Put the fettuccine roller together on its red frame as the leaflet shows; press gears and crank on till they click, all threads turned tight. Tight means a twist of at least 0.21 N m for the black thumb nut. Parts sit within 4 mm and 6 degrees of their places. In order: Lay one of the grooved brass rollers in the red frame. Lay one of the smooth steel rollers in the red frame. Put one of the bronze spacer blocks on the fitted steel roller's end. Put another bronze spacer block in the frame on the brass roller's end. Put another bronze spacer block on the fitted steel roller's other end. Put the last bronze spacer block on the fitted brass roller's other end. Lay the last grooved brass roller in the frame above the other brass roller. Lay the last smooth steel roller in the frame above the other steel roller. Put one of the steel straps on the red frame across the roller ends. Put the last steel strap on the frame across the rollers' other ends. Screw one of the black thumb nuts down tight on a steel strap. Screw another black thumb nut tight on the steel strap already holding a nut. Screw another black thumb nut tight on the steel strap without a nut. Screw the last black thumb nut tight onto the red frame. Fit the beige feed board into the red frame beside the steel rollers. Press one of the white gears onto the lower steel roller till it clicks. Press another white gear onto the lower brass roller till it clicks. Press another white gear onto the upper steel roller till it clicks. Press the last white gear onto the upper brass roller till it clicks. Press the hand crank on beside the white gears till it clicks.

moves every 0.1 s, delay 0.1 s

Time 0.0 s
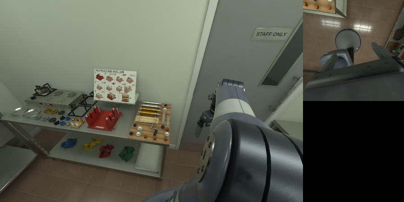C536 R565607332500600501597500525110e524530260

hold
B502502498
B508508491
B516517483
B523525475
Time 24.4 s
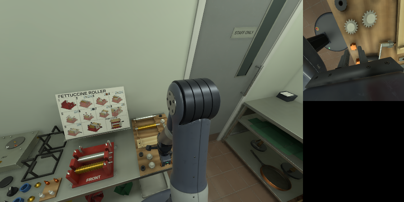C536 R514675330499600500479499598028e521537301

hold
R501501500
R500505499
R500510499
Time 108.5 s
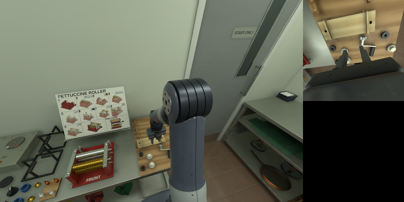C536 R510664358499600500593501538038e521539306

R554518518
R551519516501498499500
R542519513501498499500
R531519510
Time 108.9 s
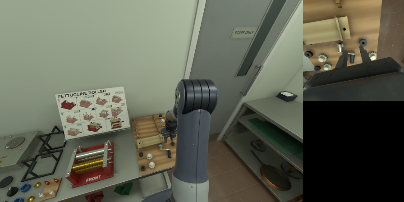C536 R532672365499600501591500541038e530544316

R518517506500499500500
R508514503
R502508500
R500503500
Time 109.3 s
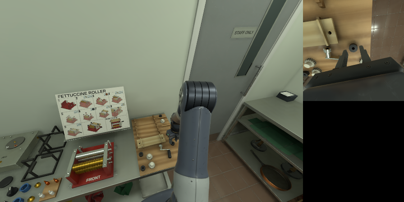C536 R537678367499600500591501542038e533548321

hold
hold
R500499499
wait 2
R499499499
hold
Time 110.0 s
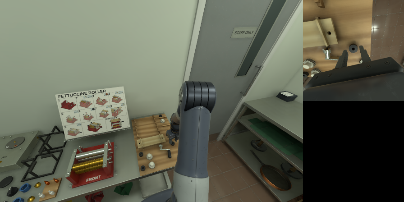C536 R537678367499600501591500542038e533548321

hold
hold
R500506499
R500512499
R500514499
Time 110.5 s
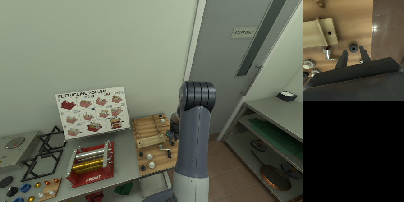C536 R536680367499600501591500542038e533550323

R500512500500500500481
R500507499
hold
hold
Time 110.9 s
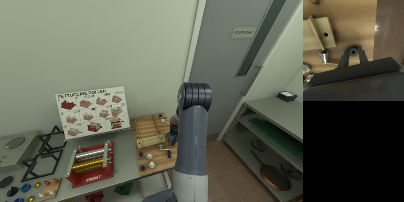C536 R536684367499600500591500542028e533551325

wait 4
R500499500
R500492500500499500500
R498484499500497500500
R491478497500490500500
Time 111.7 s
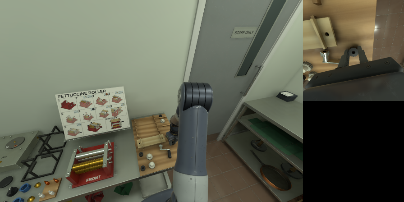C536 R536681367499600500590500543028e533550323

R481476496500482500500
R469476493500474500500
R458477491500469500500
R451479490500466500500
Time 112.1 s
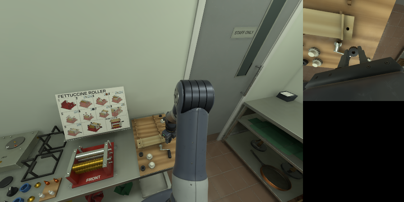C536 R523670364500600501568500573028e526543314

R449481489500464501500
R447482489500464501500
R447483489500464501500
R447485489500464500500
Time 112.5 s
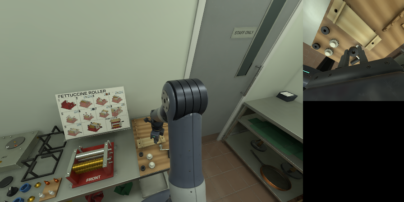C536 R500663359500600501521499598028e516540306

R446486489500464500500
R446487489500464501500
R447488489499464501500
R446488490499463501500
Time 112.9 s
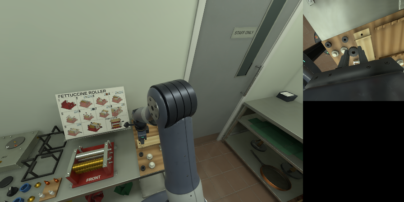C536 R476657354500600501466499594028e508539302

R446489490500464501500
R445489489500464501500
R446489489500464500500
R446489489500464500500
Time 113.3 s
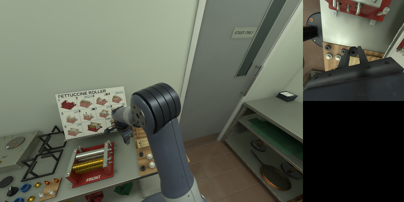C536 R452652349500600500421500562028e498542300

R447491489500464501500
R446491489499464501500
R446492489499464501500
R445492489500464501500
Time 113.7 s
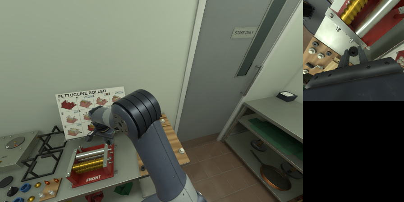C536 R428648344500600500401500512028e486547300

R446493489500464501500
R445494489500464501500
R446496489500464501500
R449497489500466500500
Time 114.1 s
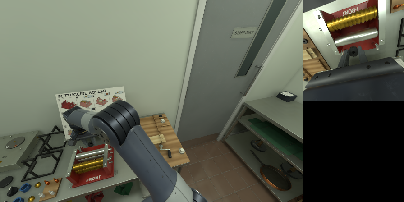C536 R404646339500600500409500458028e473557300

R453499490500469500500
R461503492500474501500
R473505495500480501500
R485508497500487501500
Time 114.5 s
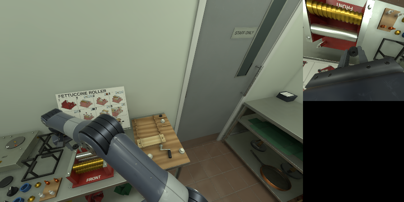C536 R387647336500600500433500426028e461569300

R494510498500494501500
R499507499
hold
hold
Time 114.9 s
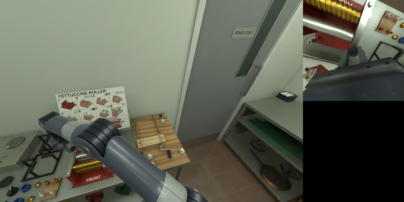C536 R384651335499600500437499423028e460572300

hold
hold
hold
R502499500
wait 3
R502502500
R502504500
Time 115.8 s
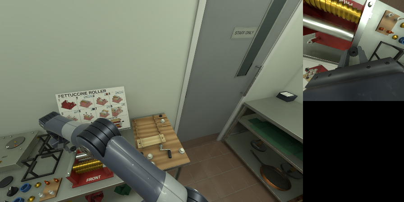C536 R385651336499600500437499423028e460571300

R501505500
R501505500500502500500
R501503500500512500500
R504500501501526499490
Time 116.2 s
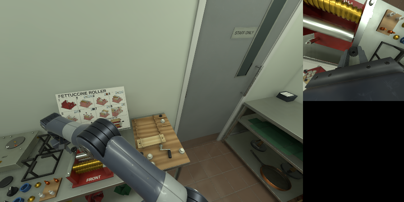C536 R384653336498600499434498425027e460572301

R503499500501541499500
R503499500501553499500
R503499500501559499500
R503499500500560499500
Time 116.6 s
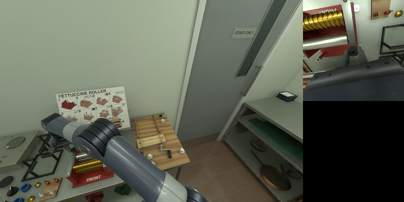C536 R385653336498600500402498480027e460572300

R503499500500561499500
R503499500500560499500
R502499500500559499500
R502499500500560499500
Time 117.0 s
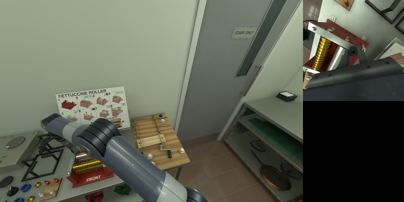C536 R385653336498600500424498564027e460572300

R502499500500561500500
R502499500499560500500
R502499500499560500500
R502499500500560500500
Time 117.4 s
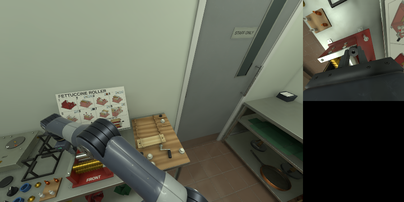C536 R385653336499600500503500600027e460572300

R502499500500560500500
R502499501500560500500
R502499501500560500500
R502499501500560500500
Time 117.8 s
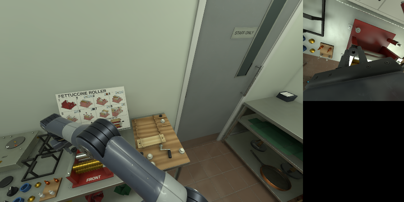C536 R385653336499600500580500560027e459572300

R502499501500560501500
R502499501500560501500
R502499501500560500500
R503499501500561500500
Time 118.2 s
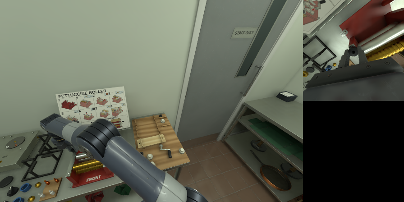C536 R385653336499600500597501475027e459572301

R503499501501560501500
R503499501501560500500
R503499501500560500500
R503499501500558500500
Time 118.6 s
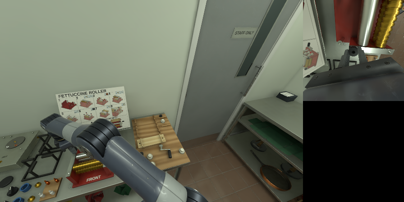C536 R385653336499600500541500409027e459572301

R503499501501547500500
R503499501501533500510
R503499500500508500508
R502499500500484500500
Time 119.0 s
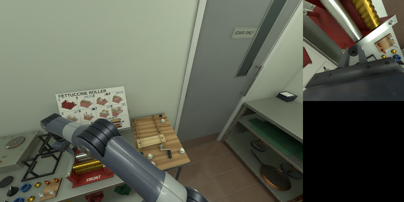C536 R385654336499600500483500401034e460572301

R501499499501465500500
R501500499501453500500
R501499499500448500500
R501499500500447500500
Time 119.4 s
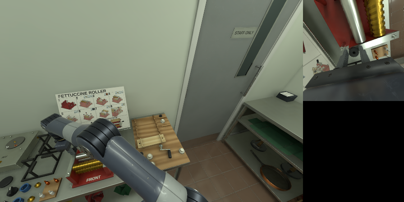C536 R385654336499600500538501407035e459572300

R501499500500448500500
R501499500500447500500
R501499499500447500500
R502499499500448500500
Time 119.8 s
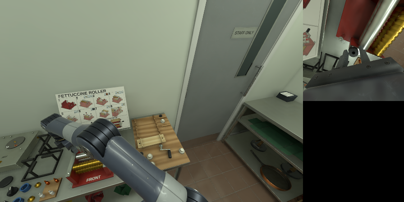C536 R385654336499600500592501462035e459572300

R502499499500448500500
R501499500500448500500
R501499500500447500500
R501499500500447500500
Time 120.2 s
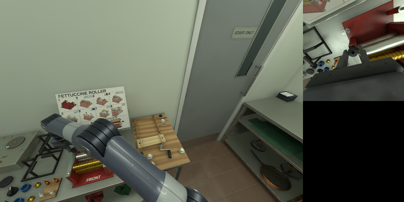C536 R385654336499600500592501538035e459572301

R501499499500447500500
R501499499500449500500
R501499499500459500500
R502499500500472500481
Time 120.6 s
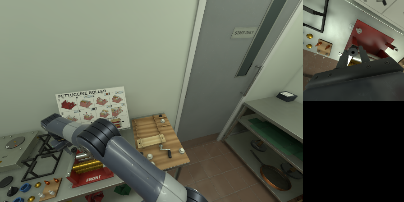C536 R385654336499600500540501591035e459572301

R502499500500495500500
R501499500500518500500
R501499501501536500500
R502499501501547500500
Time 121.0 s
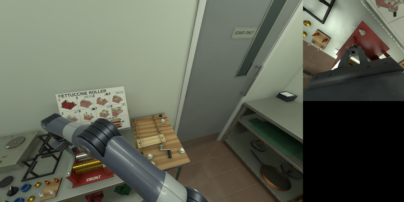C536 R385654336499600500543501590027e459572301

R502499501500552500500
R502499501500554500500
R502499501500554500500
R502499501500553500500
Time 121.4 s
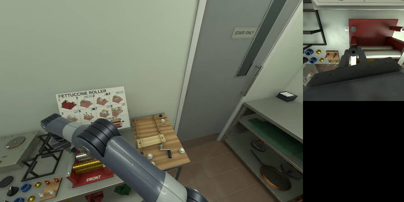C536 R385654336499600500594501535027e459572301

R502499501500554500500
R502499501500554500500
R503499501500554500500
R503499501500554500500
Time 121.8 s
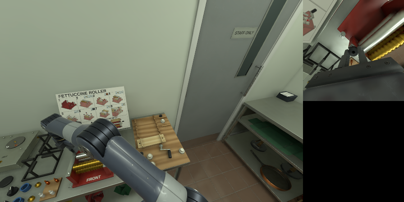C536 R385654335498600500591501458027e460572301

R503499501500553499500
R503499501500554499500
R503499501500554500500
R503499501500553500500
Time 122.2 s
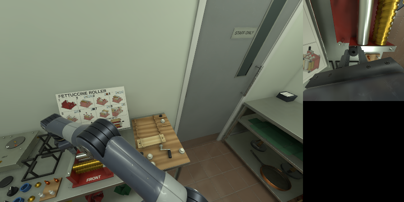C536 R384654336499600500534501406027e460572300

R503499501500543500500
R503499500500531500500
R503499500500517500500
hold
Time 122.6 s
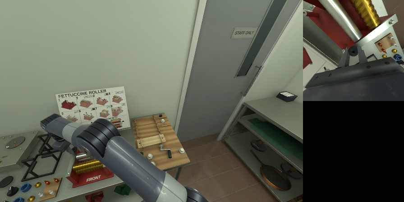C536 R384654336499600500480500402027e460572300

hold
R501499499500500500500
hold
hold
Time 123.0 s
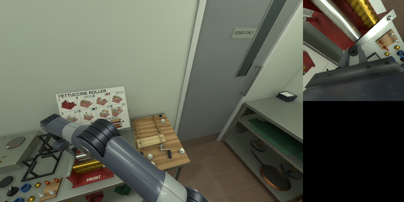C536 R384654336499600501478500402027e459572300

hold
R503499500500488500510
R503499500500474500508
R503499500500459500500
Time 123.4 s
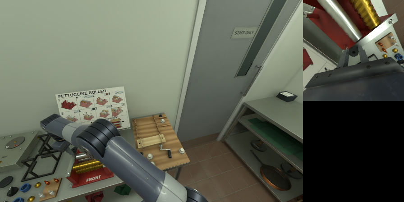C536 R385654336499600501497501400035e459572300

R502499500500447500500
R501499500500442500500
R501499500500440499500
R501499499500439499500
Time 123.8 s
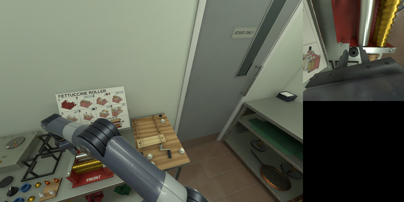C536 R385654336499600500572501431035e459572300

R501499499500441500500
R501499499500441500500
R501499500500440500500
R501499500500440500500
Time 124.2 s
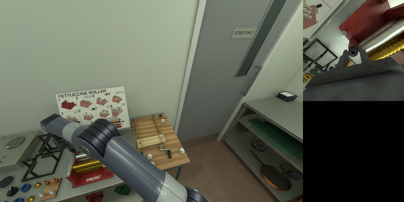C536 R385654336499600501599501514035e459572300

R502499500500441500500
R502499499500439500500
R501499499500440499500
R501498499500440499500
